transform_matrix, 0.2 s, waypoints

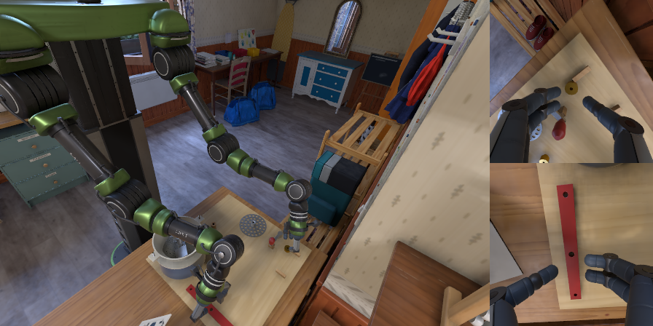R 646 -139 854, 0 0 -100, -2 100 0, 34, tips 0 -26 129, 12 25 130, -12 25 130. L 719 208 874, -5 5 -100, 70 -71 -7, 32, tips 0 26 145, 12 -24 146, -12 -24 146. Base. Camera 868 -329 1654, -47 63 -62, 77 64 7
right matrix: -1.000 -0.024 -0.002 0.646 -0.024 1.000 0.000 -0.139 0.002 0.000 -1.000 0.854; gripper: 0.034; thumb: 0.000 -0.026 0.129; index: 0.012 0.025 0.130; middle: -0.012 0.025 0.130
left matrix: 0.708 0.704 -0.053 0.719 0.706 -0.707 0.048 0.208 -0.004 -0.072 -0.997 0.874; gripper: 0.032; thumb: 0.000 0.026 0.145; index: 0.012 -0.024 0.146; middle: -0.012 -0.024 0.146
base: 0.000 0.000 0.000

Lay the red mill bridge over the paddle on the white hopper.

right matrix: -1.000 -0.025 0.001 0.645 -0.025 1.000 0.002 -0.139 -0.001 0.002 -1.000 0.823
left matrix: 0.708 0.704 -0.055 0.719 0.707 -0.706 0.049 0.208 -0.004 -0.073 -0.997 0.873; thumb: 0.000 0.025 0.145; middle: -0.012 -0.024 0.147
